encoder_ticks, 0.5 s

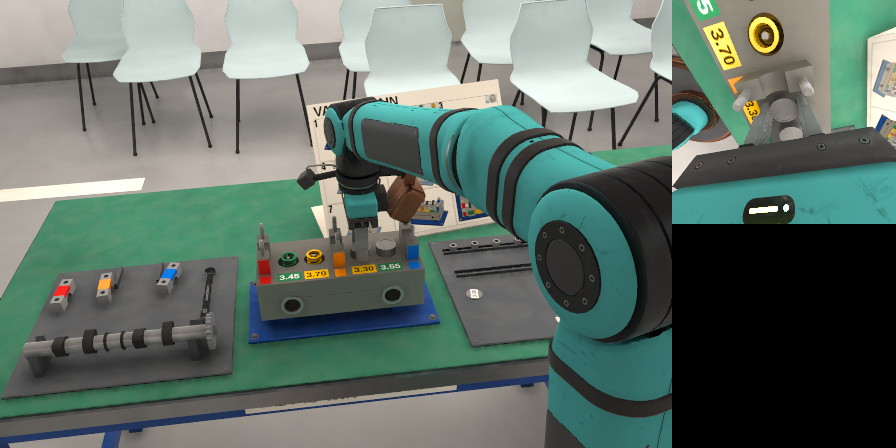R joints -21 0 106 0 74 105, 612 213 898, 0 0 -100, 99 10 0, 34. Camera -269 224 1500, 85 3 -53, 0 -100 -5
1807,2052,3252,2047,2885,3244,34

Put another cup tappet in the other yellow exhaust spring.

1809,2049,3235,2047,2907,3243,46
